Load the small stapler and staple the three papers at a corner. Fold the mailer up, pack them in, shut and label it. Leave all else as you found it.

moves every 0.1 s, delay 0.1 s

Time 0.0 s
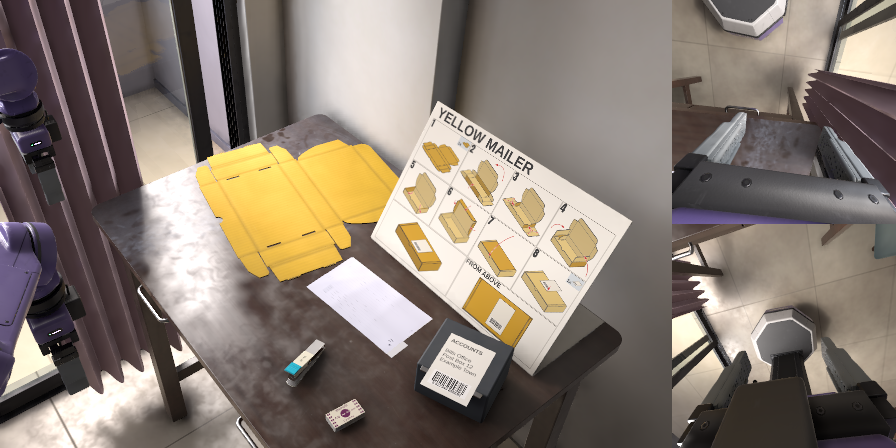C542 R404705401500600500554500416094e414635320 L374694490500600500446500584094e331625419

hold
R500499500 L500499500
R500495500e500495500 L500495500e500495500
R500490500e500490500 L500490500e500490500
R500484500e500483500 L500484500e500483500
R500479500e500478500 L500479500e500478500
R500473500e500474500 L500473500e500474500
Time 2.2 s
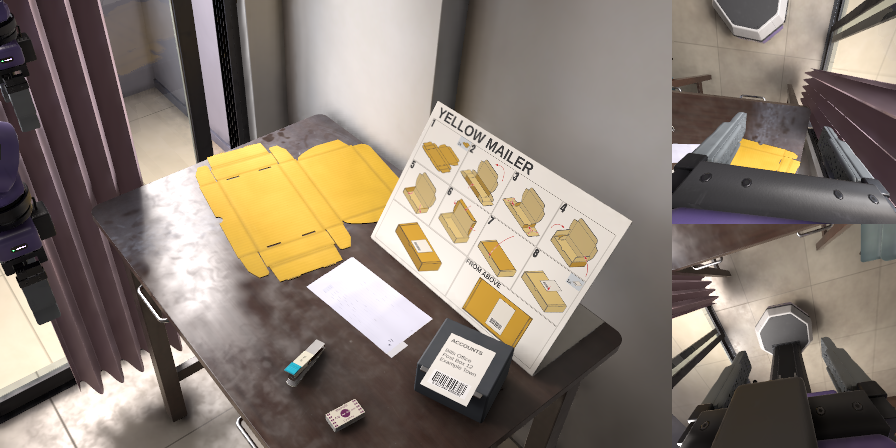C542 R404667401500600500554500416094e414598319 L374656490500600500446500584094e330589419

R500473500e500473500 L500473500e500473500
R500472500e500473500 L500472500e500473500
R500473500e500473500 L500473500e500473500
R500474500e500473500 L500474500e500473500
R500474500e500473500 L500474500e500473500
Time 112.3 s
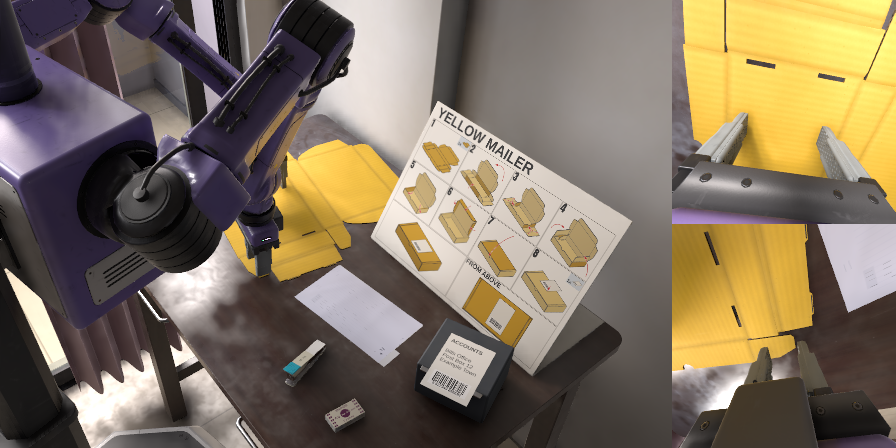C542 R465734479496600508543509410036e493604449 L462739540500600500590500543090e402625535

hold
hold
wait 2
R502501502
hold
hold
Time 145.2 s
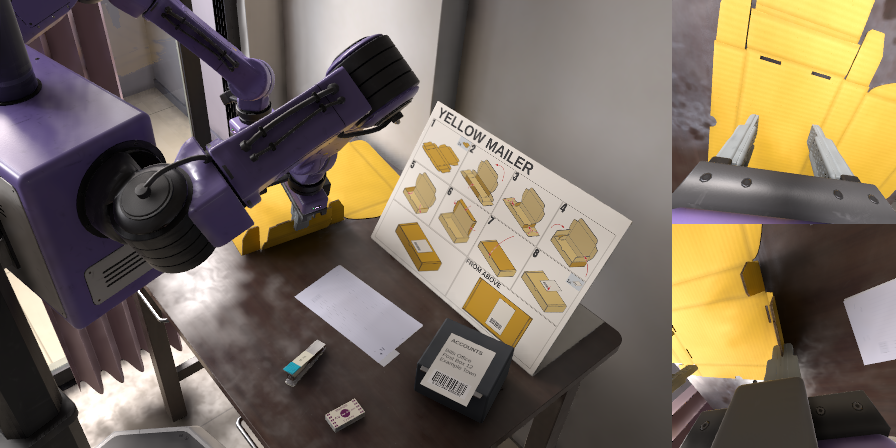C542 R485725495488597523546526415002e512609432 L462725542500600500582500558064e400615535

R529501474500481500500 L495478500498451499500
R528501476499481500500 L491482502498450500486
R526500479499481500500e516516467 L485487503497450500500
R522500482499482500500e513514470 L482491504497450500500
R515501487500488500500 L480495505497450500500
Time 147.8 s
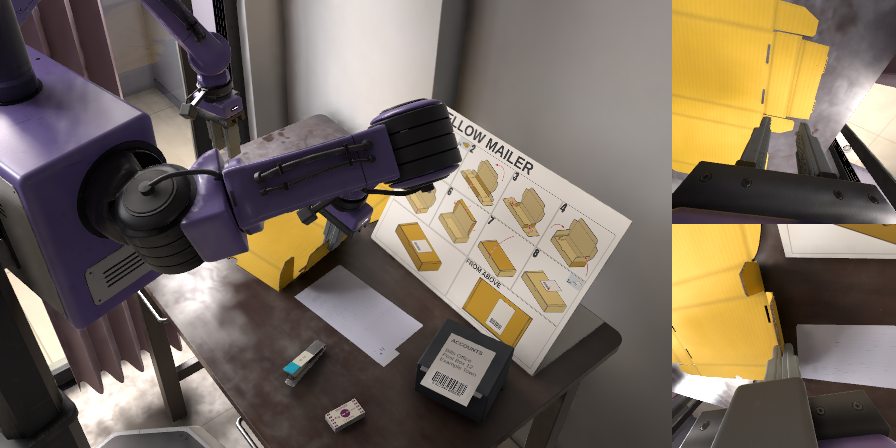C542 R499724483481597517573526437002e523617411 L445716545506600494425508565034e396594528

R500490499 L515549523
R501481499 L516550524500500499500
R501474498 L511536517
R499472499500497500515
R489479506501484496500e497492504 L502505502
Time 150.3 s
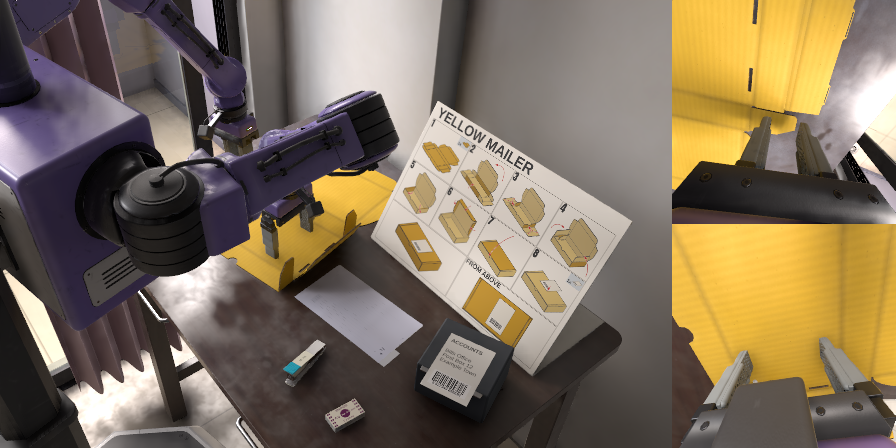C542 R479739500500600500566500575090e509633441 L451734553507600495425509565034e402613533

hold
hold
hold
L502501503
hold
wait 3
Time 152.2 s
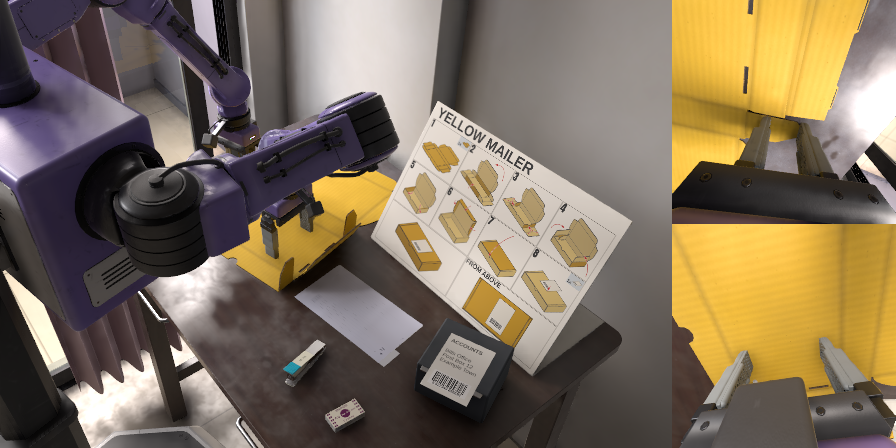C542 R479739500500600500566500575090e509633441 L452739553505600495424508565035e404618532

L511477493
L516474488
L521475484
L526478479498500497500
R500511499 L530483476496500495500
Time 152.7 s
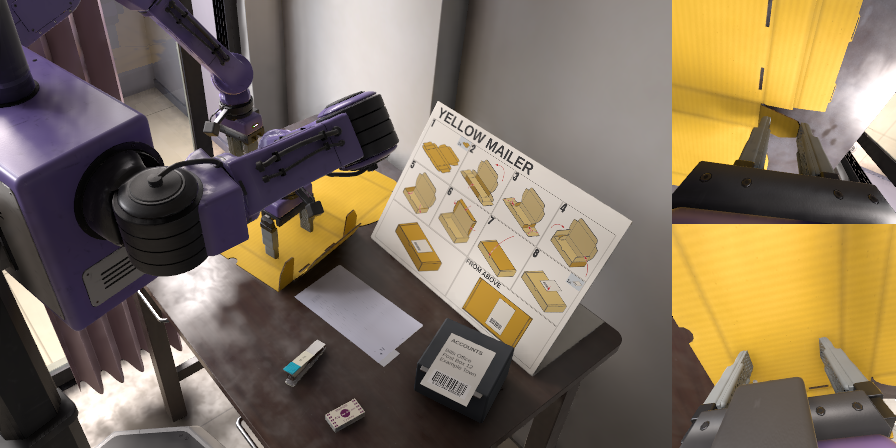C542 R479739500500600500566500575090e509633441 L455728550505600495424507565036e405608529

L532491474494501493500
L533500473492501492500
L531510475492501492500
L529518477492500492500
R500511499 L524526481492500492500
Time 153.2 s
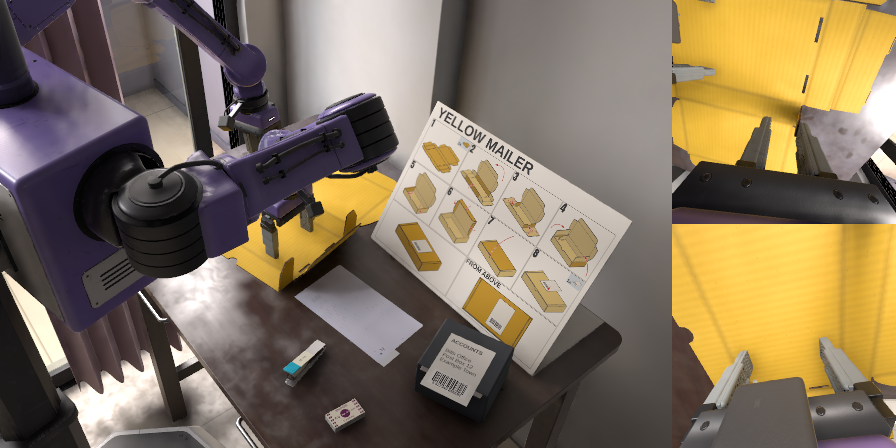C542 R479739500500600500566500575090e509633441 L466722541512599490425516564034e406607528

L520531485492500492500
L517530488493500491500
L513529491494500492500
L507522494
L503509499
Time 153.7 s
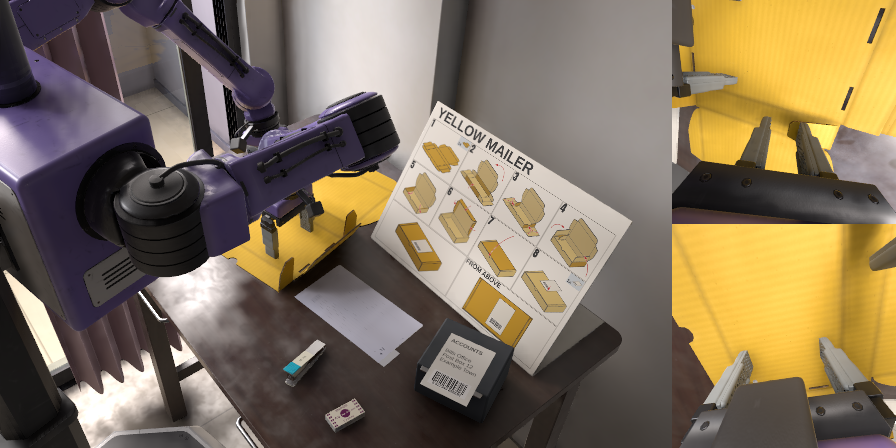C542 R479739500500600500566500575090e509633441 L474733534523595480428530562034e407619531

L495482506501500501500e492484504
L487460511502500503500e487461501
L475445514504500505500e480444499
L463447512505500506500
L450466500505500507500
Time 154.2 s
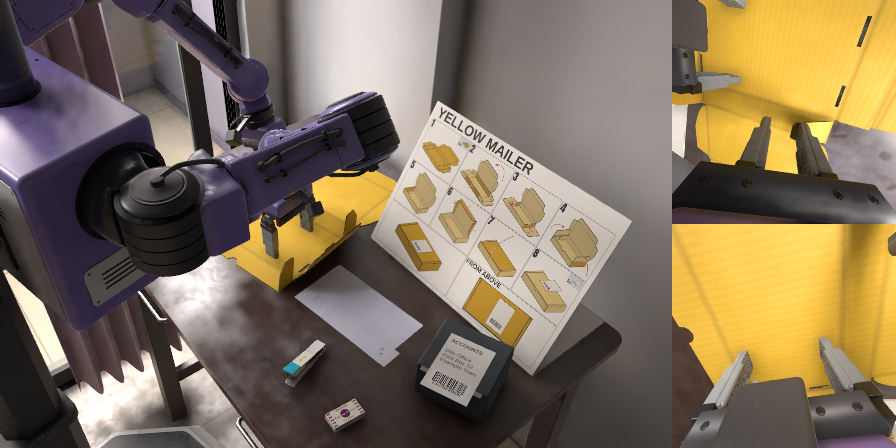C542 R479739500500600500566500575090e509633441 L469723536522596482427529562034e401607532

L440487487505500507500
L434505476504500507500
L432513471505500507500
L432520470505500508500
L434526471505500508500
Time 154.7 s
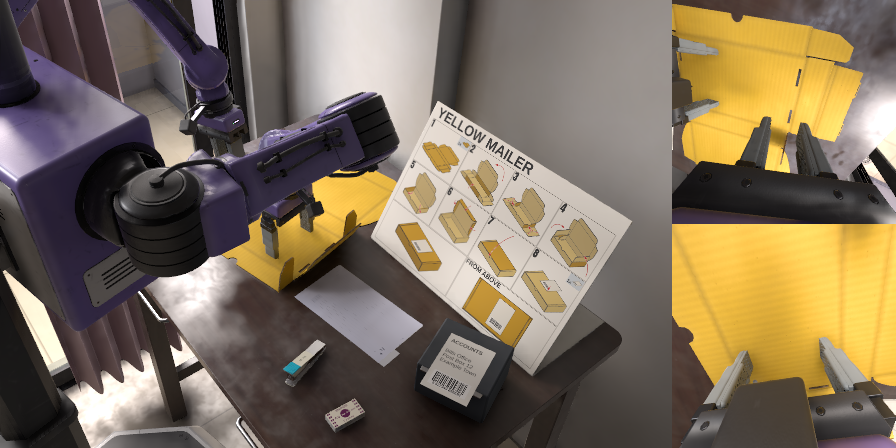C542 R479739500500600500566500575090e509633441 L444719529514598489425517564034e397591525

L440537475504500506500
L449544480502500505500
L466536488
L483521495
hold
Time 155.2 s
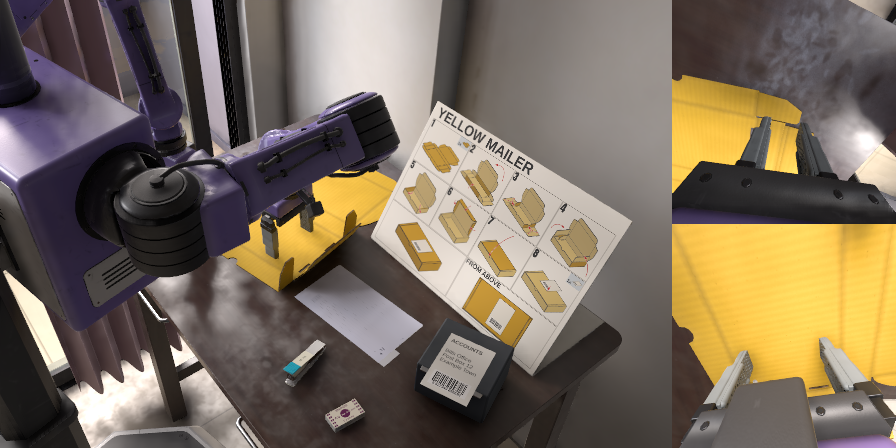C542 R479739500500600500566500575090e509633441 L423732520507600494424509565034e404595522

hold
hold
hold
L501509501
L501516501
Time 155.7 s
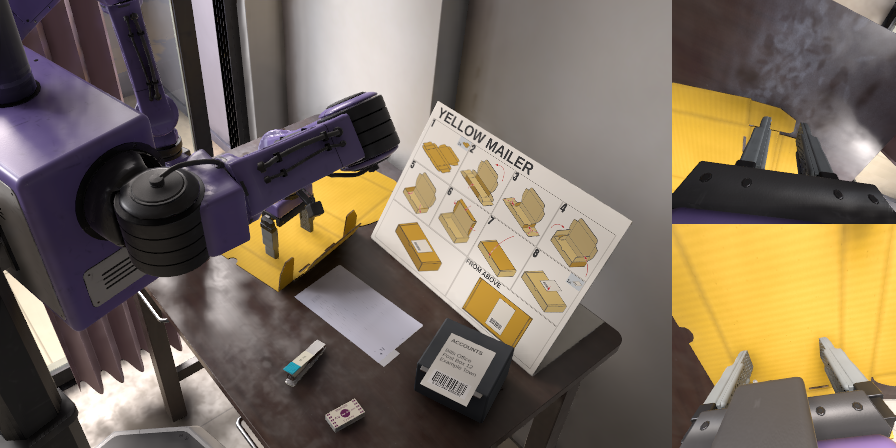C542 R479739500500600500566500575090e509633441 L422734520506600494424509565034e405597522

L501518501
L502515501
L503509500
L504505499
L505503498
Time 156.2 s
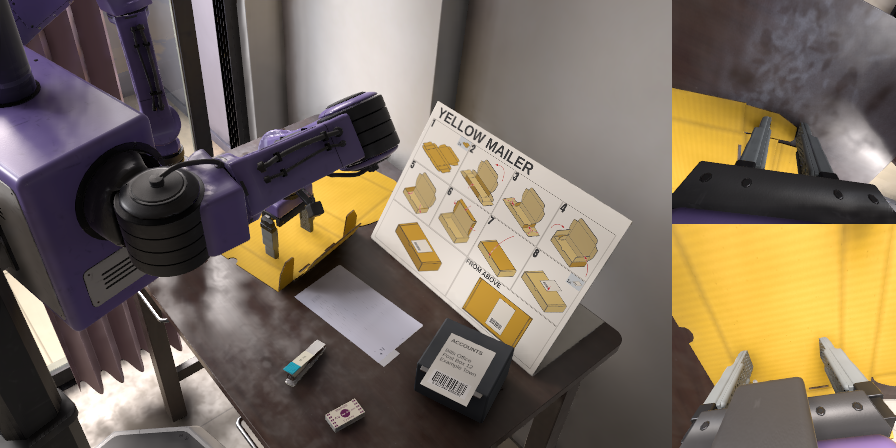C542 R479739500500600500566500575090e509633441 L422739519506600494424508565035e408601523

L506502497
L506497497
L505491498
L507482496499501499500
R500511499 L510477493
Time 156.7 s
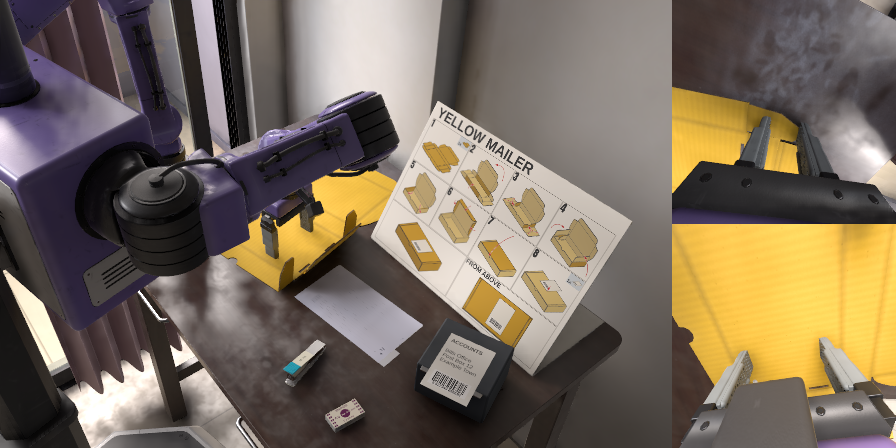C542 R479739500500600500566500575090e509633441 L423737519505600495424508565035e408599521

L515474489
L520475485
L526478481498500497500
L530483477496500495500
L533490475494500493500
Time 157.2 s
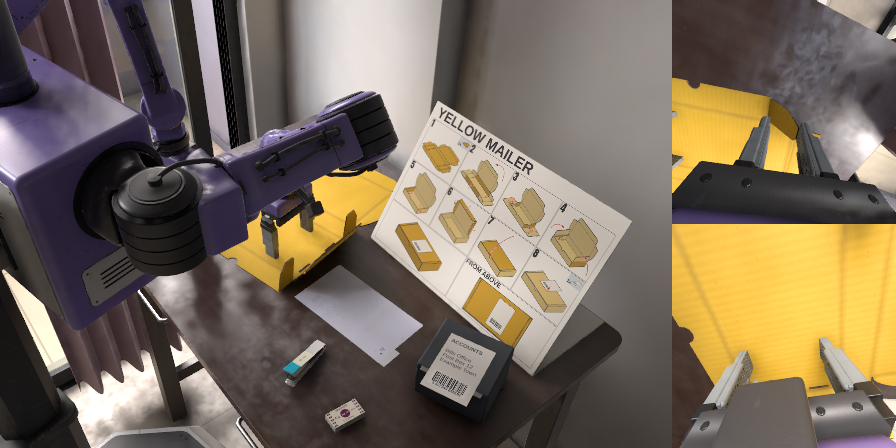C542 R479739500500600500566500575090e509633441 L427726515506600495424507565036e407590515

L534498474492501492500
L533508475492501491500
L531517477492501491500
L527525480492501491500
R500511499 L521531484492500492500
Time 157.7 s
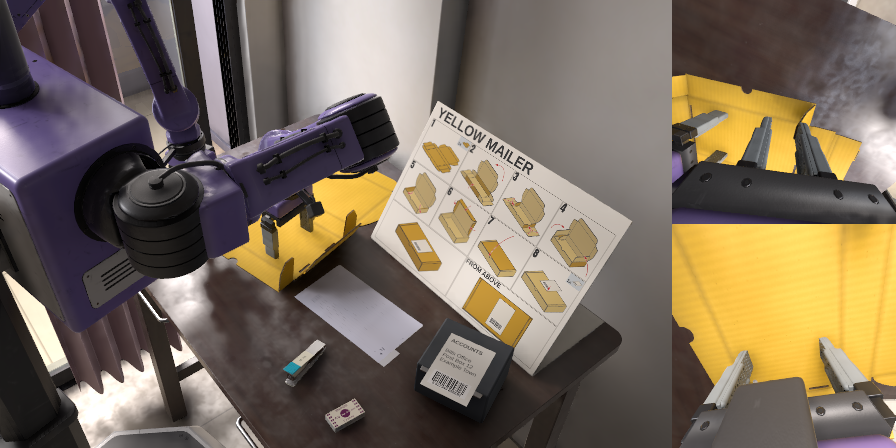C542 R479739500500600500566500575090e509633441 L441725503516598486426521564034e407592517

L517531488492500492500
L513528491493500492500
L508521495
L502511500
L491496510501505499500
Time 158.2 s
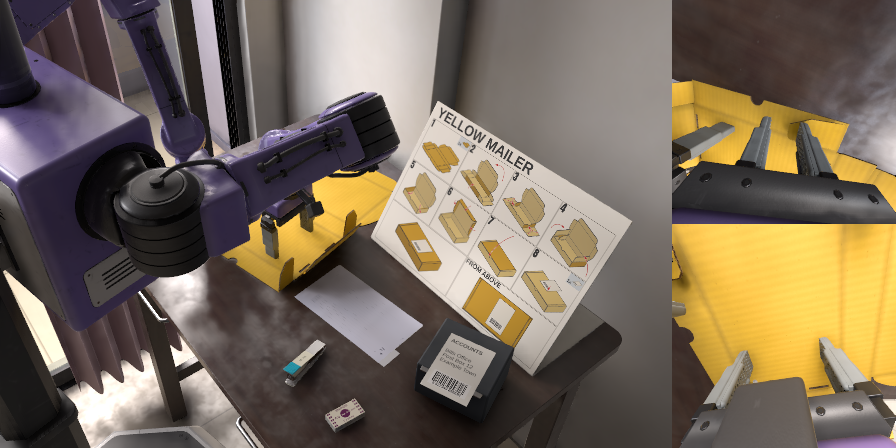C542 R479739500500600500566500575090e509633441 L446735499525595478429533562034e407604525

L481486520504512499500
L479480524509525499500
L483479523513536499500
L489480517515545500500
L493480513516549501500
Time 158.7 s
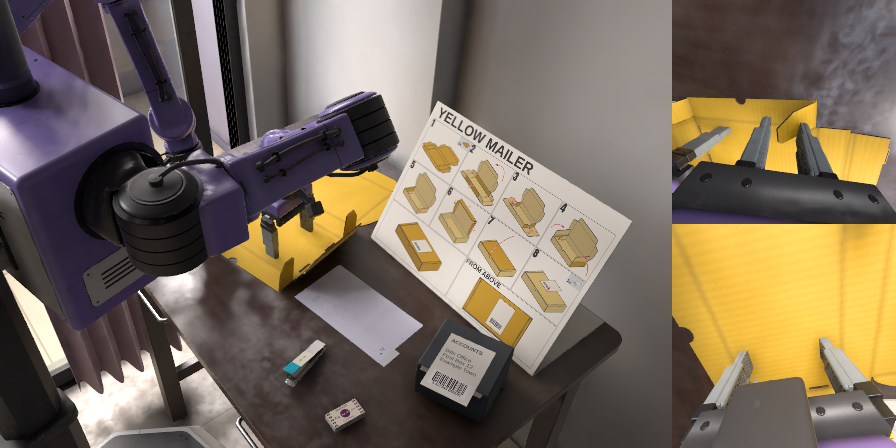C542 R479739500500600500566500575090e509633441 L439728507520596483457524587034e401596525

L495479510515550502500
L495478508514550503500e496478487
L494479507513550504500e491482492
L493481506512550504500e490486496
L490488506510550505500e492492498
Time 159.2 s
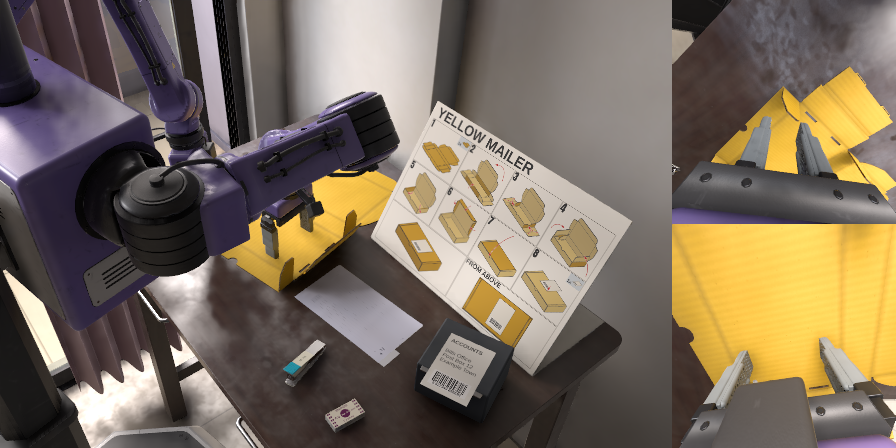C542 R479739500500600500566500575090e509633441 L436719510508599492519506598034e400588521

L488495505508547506500
L491500504505534505500
L496501503503518503500
hold
hold
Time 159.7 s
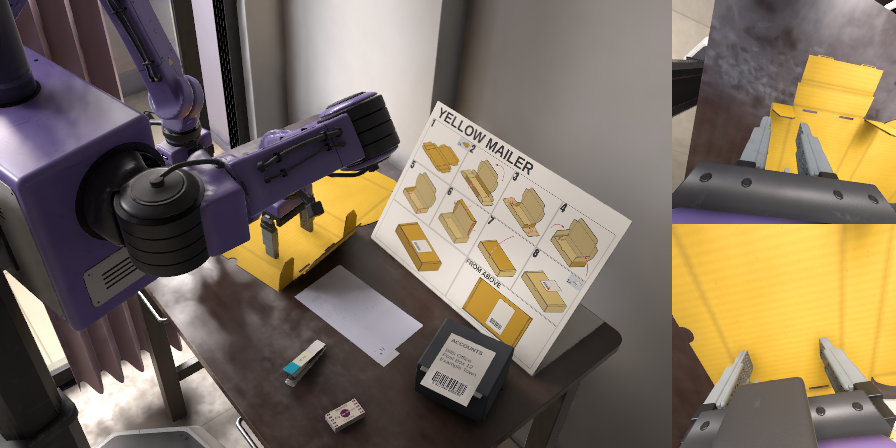C542 R479739500500600500566500575090e509633441 L432717511500600500565500576034e398586520

hold
L499517504
L498529506
L500529508
L504516510
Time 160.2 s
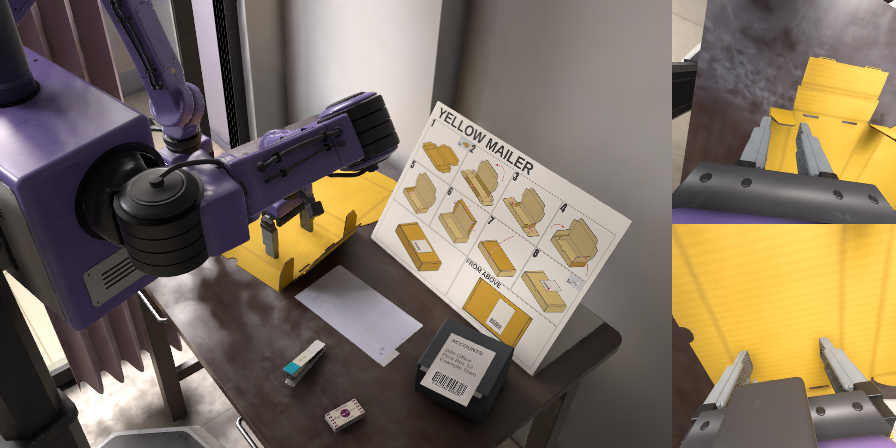C542 R479739500500600500566500575090e509633441 L432723512500600500565500576034e401589520

L509503513
L512497516
L516497519
L517499520
L518503522
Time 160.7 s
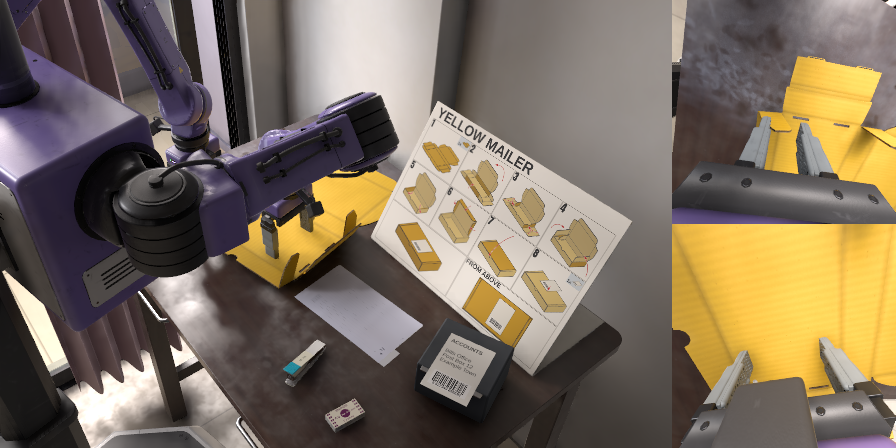C542 R479739500500600500566500575090e509633441 L436723517499600499565501576035e400594525

L519506522501499500500
L518510521
L517513520
L515516519
L513519517
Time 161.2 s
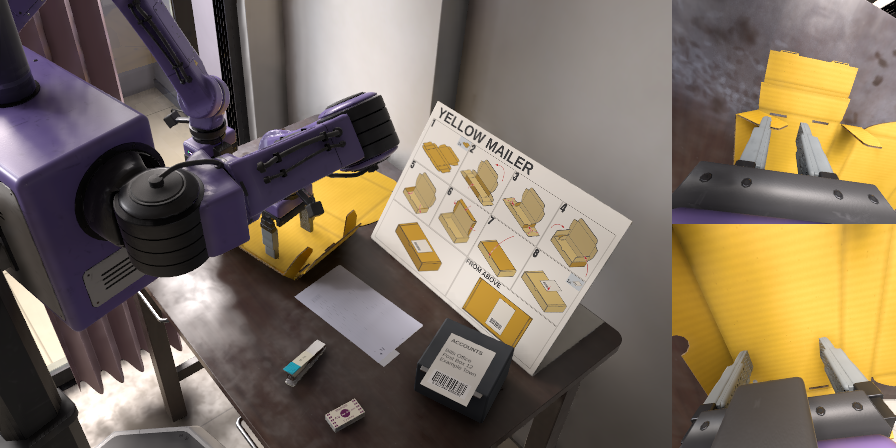C542 R479739500500600500566500575090e509633441 L442725525499600500565501576034e399599529

L512521515
L509523512e505523507
L506519508e504518505
L502511503e501509503
L498492500498500502500e493496503
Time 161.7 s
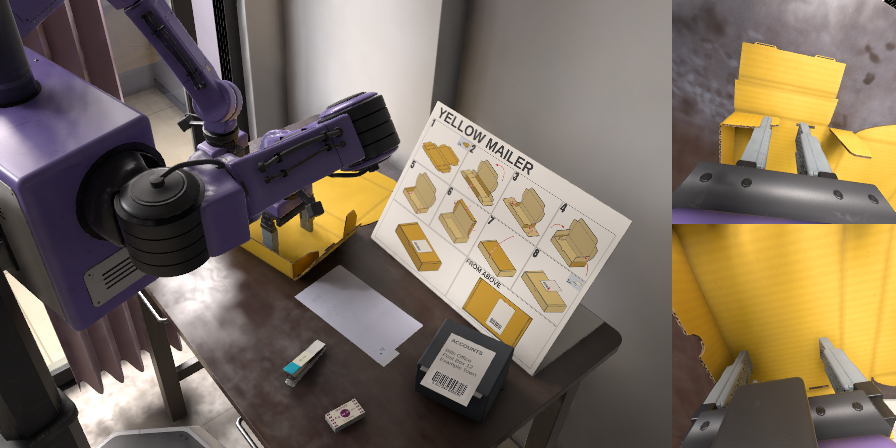C542 R479739500500600500566500575090e509633441 L447731529500600500565500576034e401606531

L497474500495500504540e483488506
L502464506493501505500
L510464515493500505540
L519475524494500504526
L525488530496500504500
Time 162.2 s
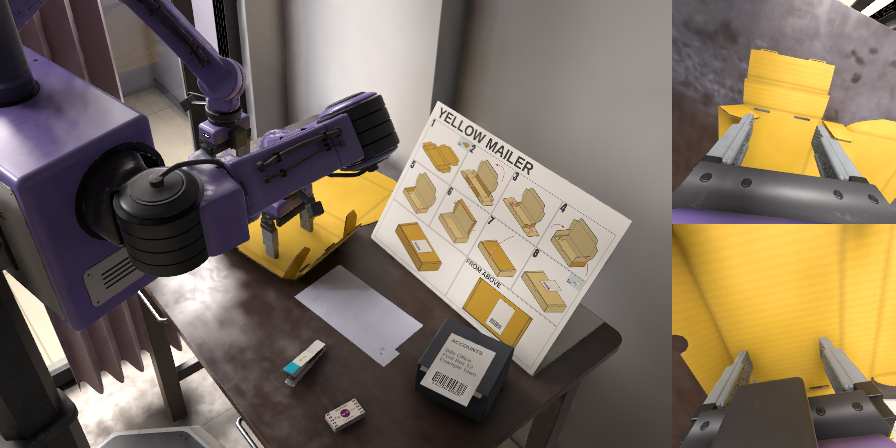C542 R479739500500600500566500575090e509633441 L447720531494600494565509576091e395603534

L523507528
L517521521
L507522510
L501514501
hold
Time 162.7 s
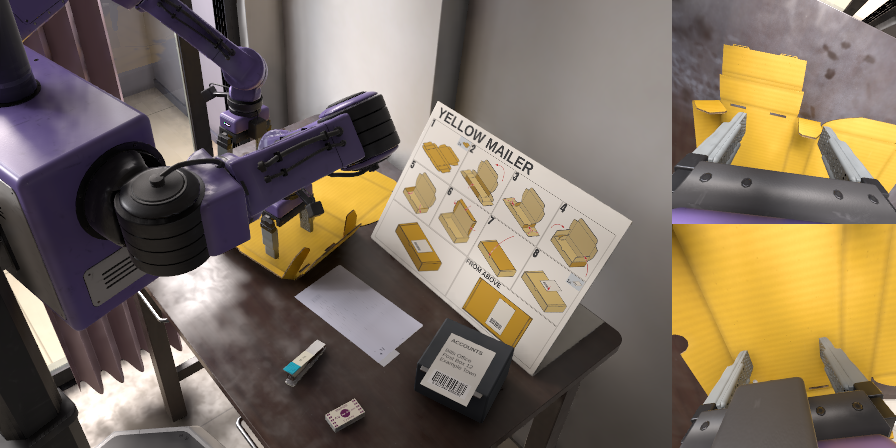C542 R479739500500600500566500575090e509633441 L454723540491599491564512575094e398612535

hold
hold
L500502500499500500500
hold
hold
L495500496
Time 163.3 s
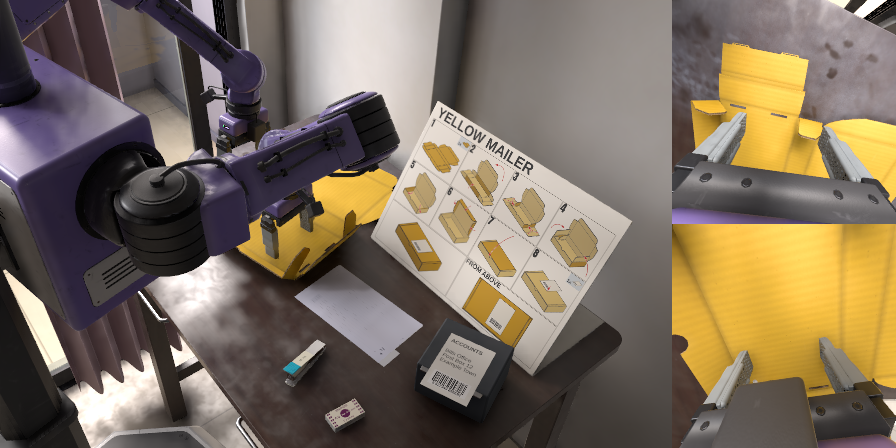C542 R479739500500600500566500575090e509633441 L454723539492599491564512576094e398612535

L491498491
L488498486
L486499484
L486502483
L485504483
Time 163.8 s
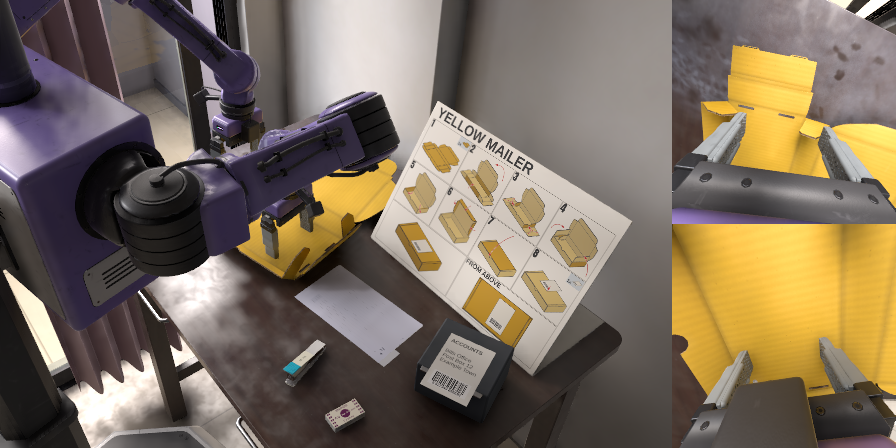C542 R479739500500600500566500575090e509633441 L450722535493599492564511576094e396607535

L485507483e496497501
L485509484499500501500
L490512489504500498500
L495514495508500494490
L499515499507500494500
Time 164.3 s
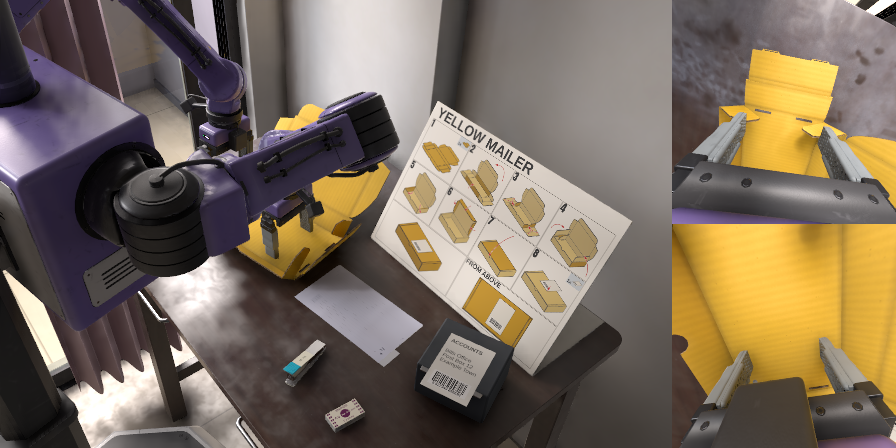C542 R479739500500600500566500575090e509633441 L446723530495600494564508576094e395604534

L500515499503500497487
L498517497
L498516498499500501488
L498518498
L500516500499500501489
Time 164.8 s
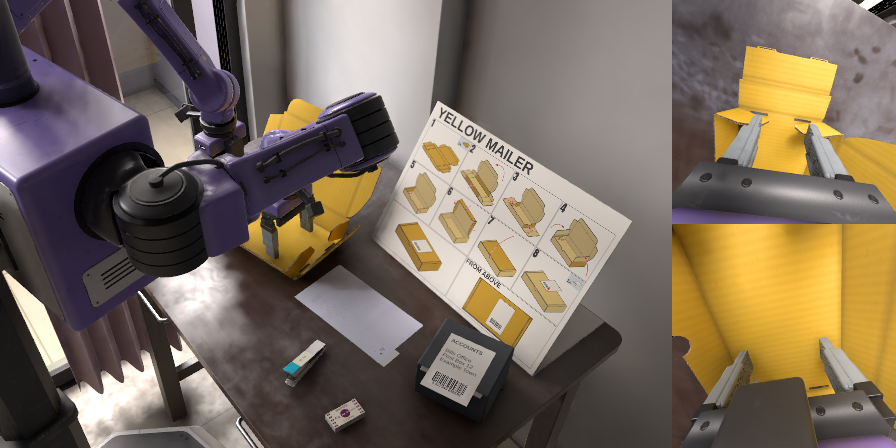C542 R479739500500600500566500575090e509633441 L446725529500600500565499576056e398602531

L500518501
L501517501499500501492
R500511499 L501519501
L502518501499500501494
L502520501
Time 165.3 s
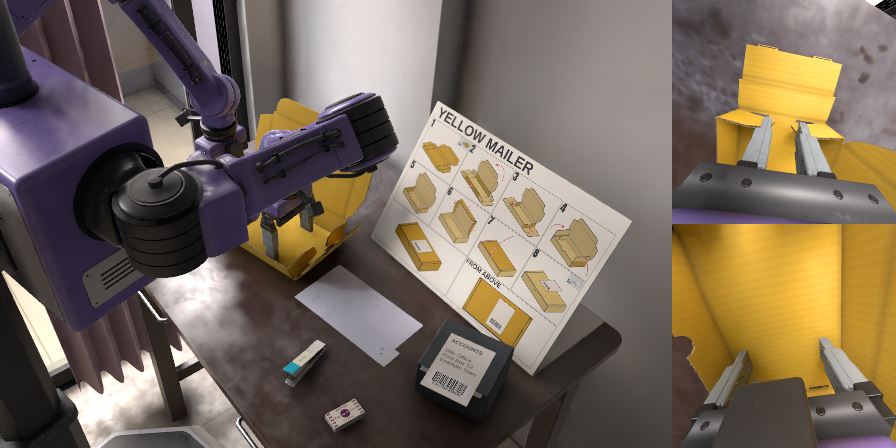C542 R479739500500600500566500575090e509633441 L446727529500600500565500576032e399603531

L501518501
L501519501
L501520502
hold
hold
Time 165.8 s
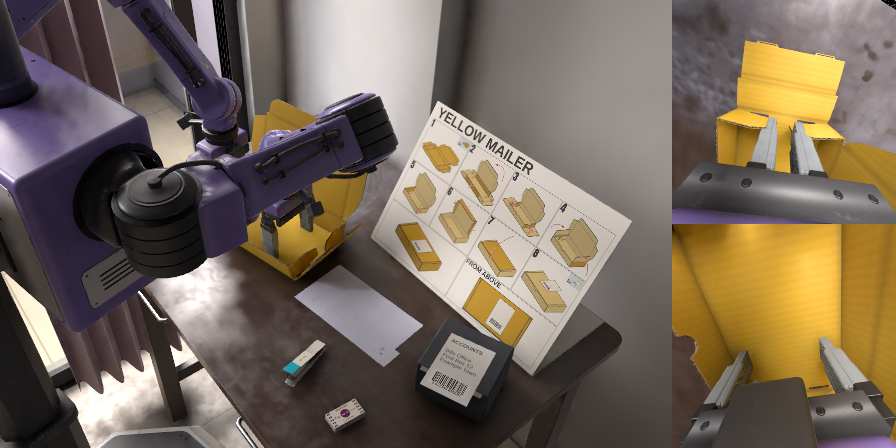C542 R479739500500600500566500575090e509633441 L447729528500600500565500576020e401605531

L499519503500500501500
hold
hold
hold
L498519504499500501487
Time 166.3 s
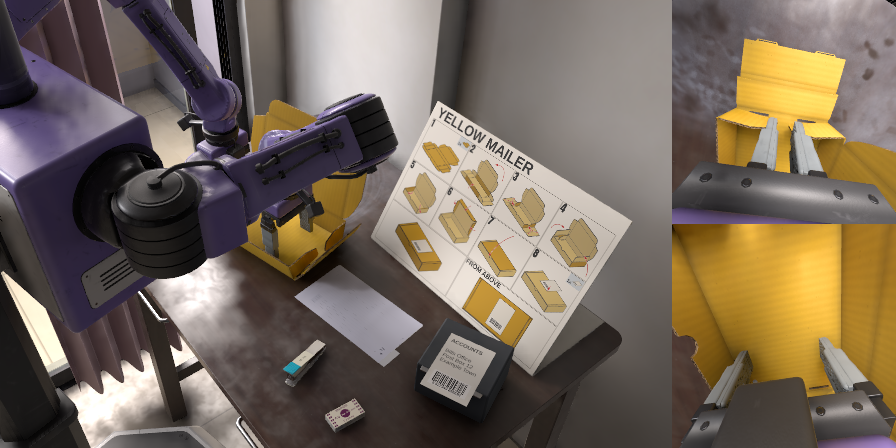C542 R479739500500600500566500575090e509633441 L447729528501600500565499576020e401605531

L498519503
R500511499
hold
L500509502500500501495
hold
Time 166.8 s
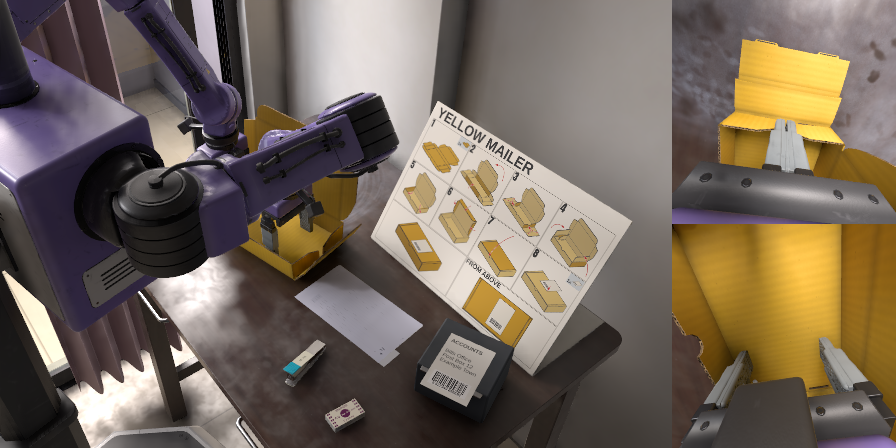C542 R479739500500600500566500575090e509633441 L446732528500600500565500576001e401607531

R501502502 L502502502500500500505
hold
hold
R501502502
hold
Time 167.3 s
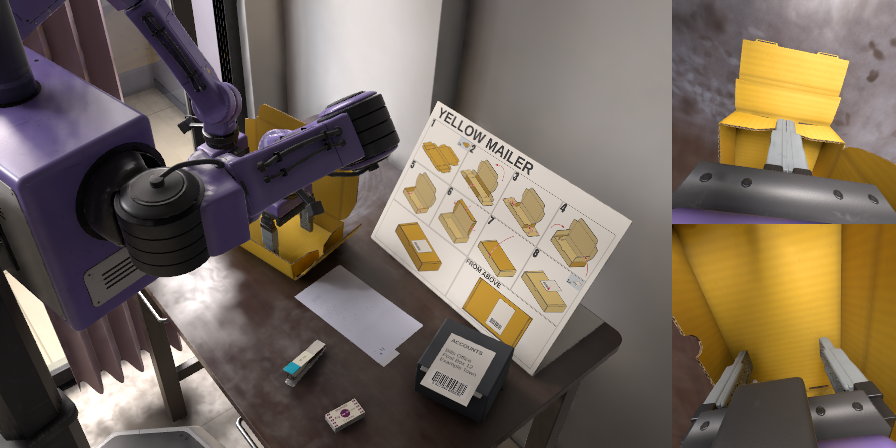C542 R479739500500600500566500576090e509632441 L446731528500600500565500576000e401606531

L501505502
L501508502
L501510502
hold
hold
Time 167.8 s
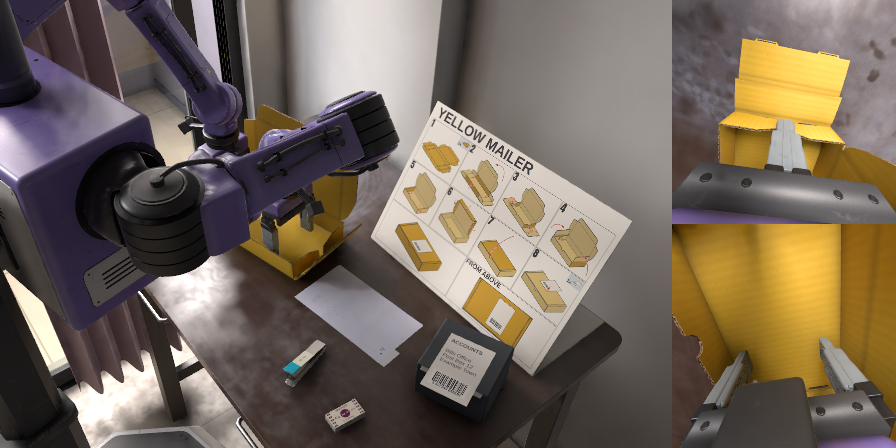C542 R479739500500600500566500576090e509632441 L447732528500600500565500576000e401606531

L500508502
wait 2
R508480488
R516459475500502501500e523466469
R521445468501512502500e528456457
R520446469502524505492e527460450
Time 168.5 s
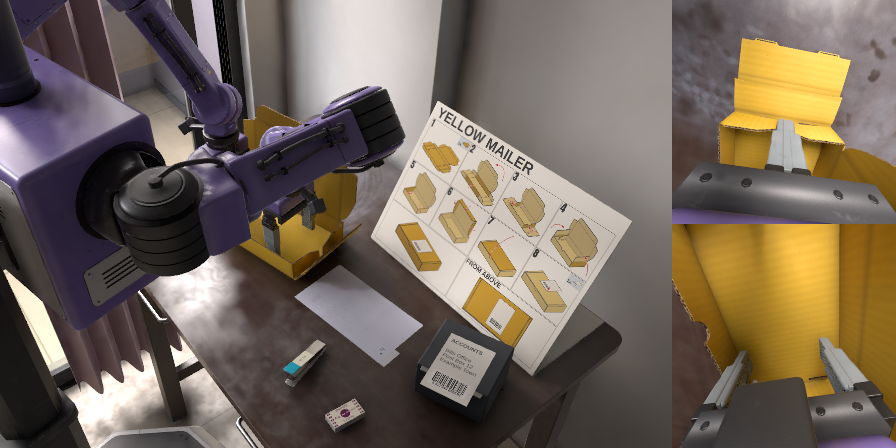C542 R481734497500600500566500575090e512628438 L447732528500600499565500576000e401606531

R519453469503536508500e523465446
R520460467503543510479e521471440
R525471462502548511500e519480434
R531481460501549512486
R536493462500550514500
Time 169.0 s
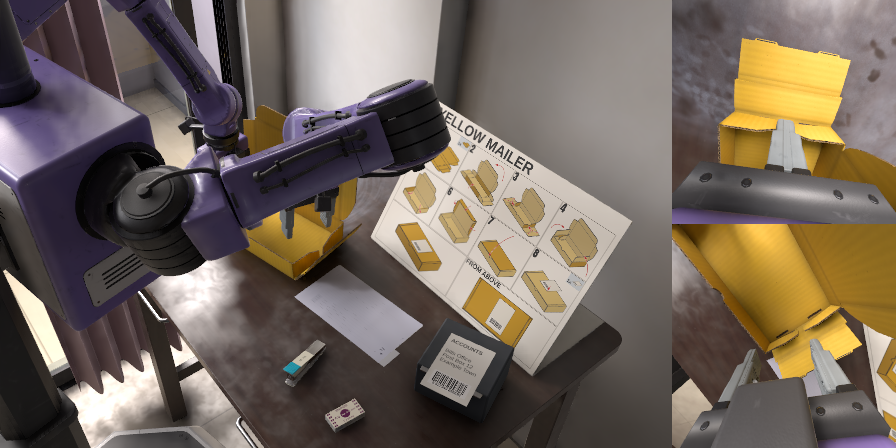C542 R489714482492599507593505537067e522613414 L447732528500600500565500576000e401606531

R539501468499549515491
R540508478498549516500e505512451
R541513487497547516500e503515465
R539522495496544516500e503519480
R534532502496537514500e503520498
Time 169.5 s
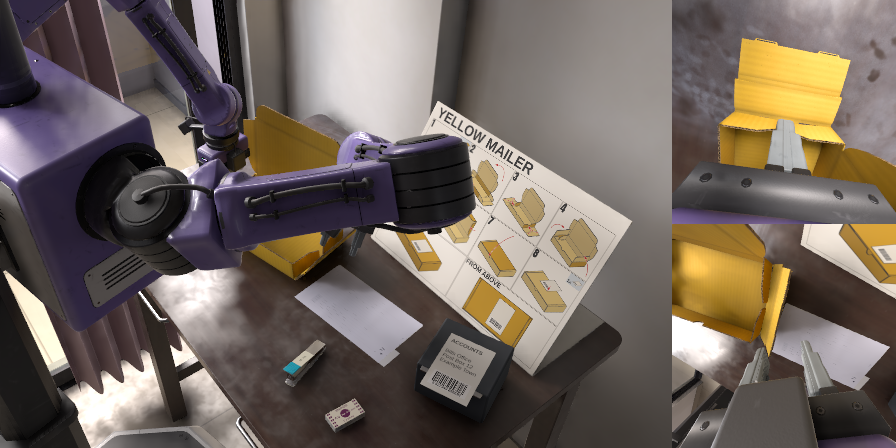C542 R504714469479596517591525469044e525615391 L447732528500600500565500576000e401607531

R519546511497525509500e504524518
R502553518499512505500
R487541522505504507500
R481520522510501511500
R480500520513500514500
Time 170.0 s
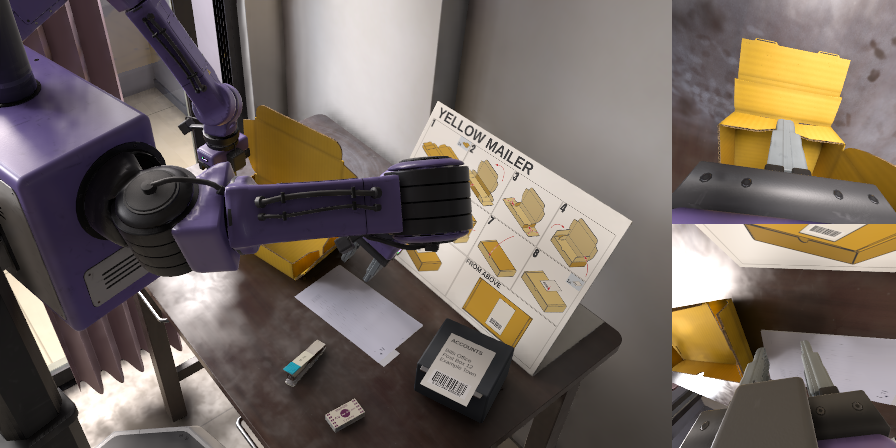C542 R510731474470592524570538440044e527628397 L447732528500600500565500576000e402606531

R481491518512500513500
R481490518509499510500
R480492519506500507500
R481495519504500504500
R482497517
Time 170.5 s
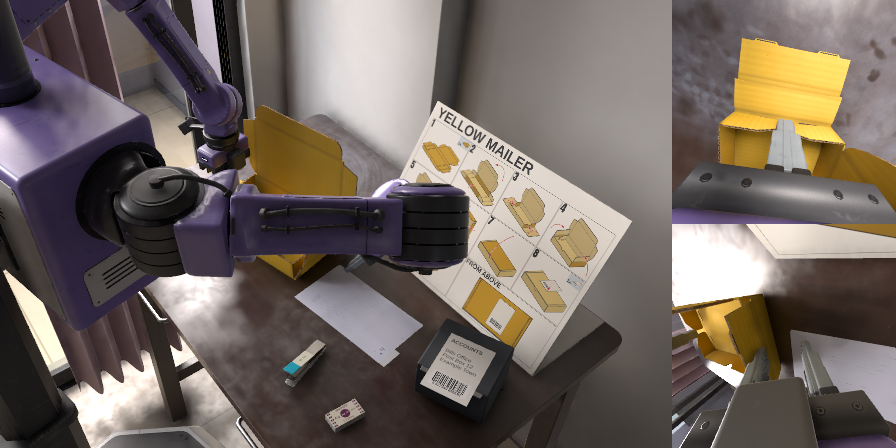C542 R502729481457583536563556446044e527632395 L447732528500600500565500576000e402606531

R484500515
R486503513
R490505510
R493507507e499507508
R496507504498499498500
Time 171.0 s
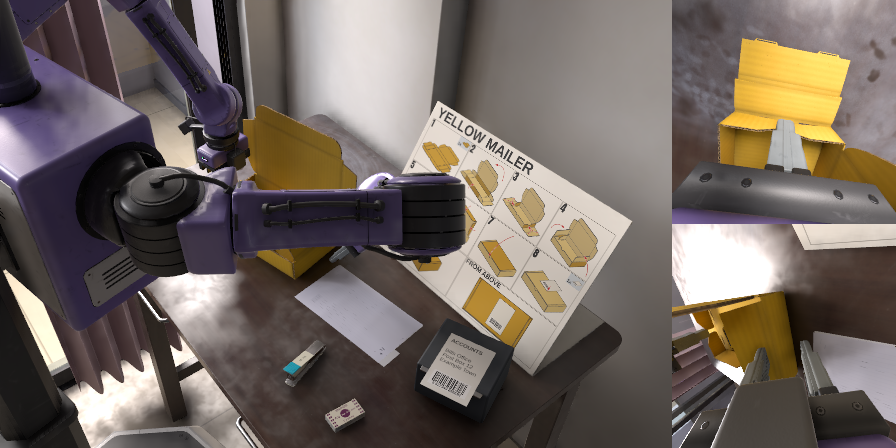C542 R497728486457582538562558447043e526632399 L447732528500600500565500576000e402606531

R498508502496499496500
R500508501493499492500
R501510500490500490500
R501511499487500486500
R502511499485500483500
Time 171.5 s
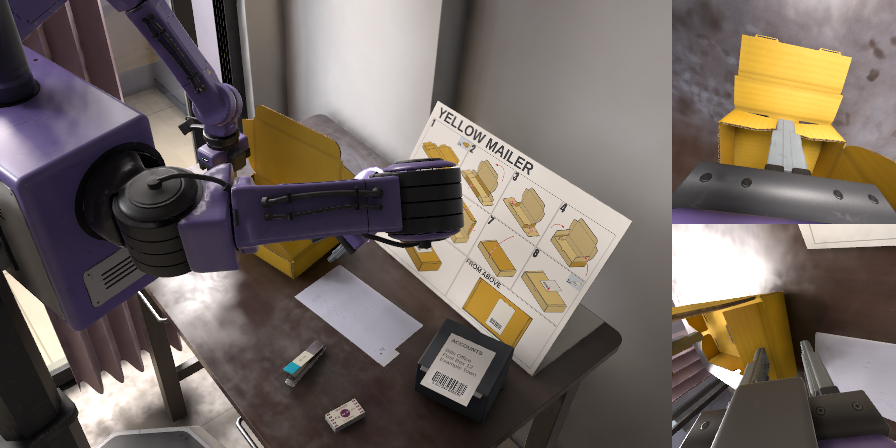C542 R496729486462586534565551444045e526629404 L447732528501600500565499576000e402607531

R503510498483499481500e481465552
R505508497483499481500
R505505498487499486500
R504505498
R504506498496500496500
